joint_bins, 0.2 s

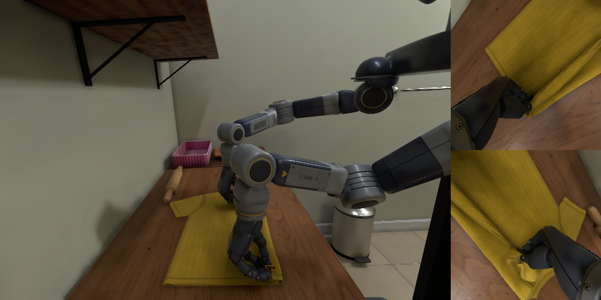R joints 24 80 -94 67 81 -81 25, 519 -122 34, -53 -19 -82, 78 27 -57, 0, tips 14 42 125, 22 51 126, 3 51 126, -12 47 121, -27 49 109. L joints -41 51 59 82 -44 -106 -21, 476 146 30, -57 1 -82, -82 1 57, 0, tips 14 -42 125, 20 -54 126, 3 -52 124, -12 -47 122, -27 -48 109. Torso joints 515. Base. Camera 521 521 394, 7 -96 -27, -100 -6 -5

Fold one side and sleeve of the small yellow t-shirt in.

135 127 127 140 123 133 135 0 128 128 128 128 128 128 128 128 128 128 128 128 128 128 128 124 125 130 137 133 131 127 0 128 128 128 128 128 128 128 128 128 128 128 128 128 128 128 128 128 128 128
